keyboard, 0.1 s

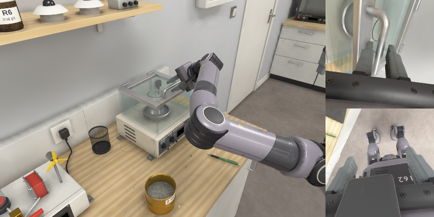R 582 313 703, 0 100 0, 100 0 7, 94. L 38 423 806, -58 63 52, -48 -77 41, 26. Camera 708, 0 55 83, 100 1 0

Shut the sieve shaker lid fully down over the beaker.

L> d8 r8 s6
